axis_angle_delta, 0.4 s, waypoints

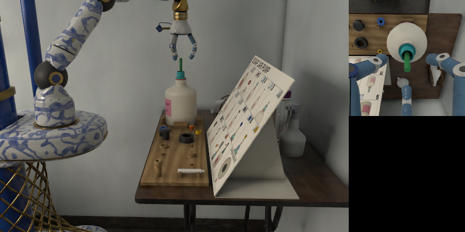R 508 293 313, 0 1 -100, 50 86 1, 71, tips 0 -43 146, 38 22 146, -38 22 147. Base. Camera 545 -1135 476, -5 96 -29, 100 4 -1

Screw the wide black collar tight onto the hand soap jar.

position: 0.6 -4.5 2.0; rotation: 0.01 -0.01 1.00 9.4; gripper: 7.1; thumb: 0.0 0.1 0.0; index: 0.0 0.0 0.0; middle: 0.0 0.0 0.0
